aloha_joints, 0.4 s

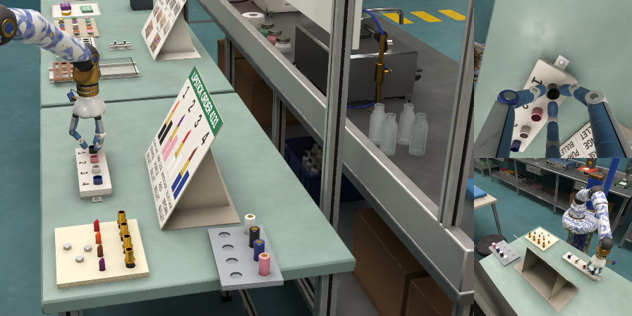R joints -45 54 1 71 -1 55 46, 464 418 53, 0 0 -100, 100 1 0, 26, tips 0 -21 147, 18 10 147, -19 10 147. Torso joints 587. Base. Camera 418 -1474 883, 22 88 -43, 97 -24 0
[-0.788, 0.938, 0.021, 1.234, -0.015, 0.967, 0.800, 0.18, 0.000, -0.021, 0.147, 0.018, 0.010, 0.147, -0.019, 0.010, 0.147, 0.587, 0.000, 0.000, 0.000]

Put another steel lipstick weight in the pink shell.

[-0.765, 0.861, 0.022, 1.334, -0.015, 0.944, 0.779, 0.18, 0.000, -0.021, 0.147, 0.018, 0.010, 0.147, -0.018, 0.010, 0.147, 0.587, 0.000, 0.000, 0.000]
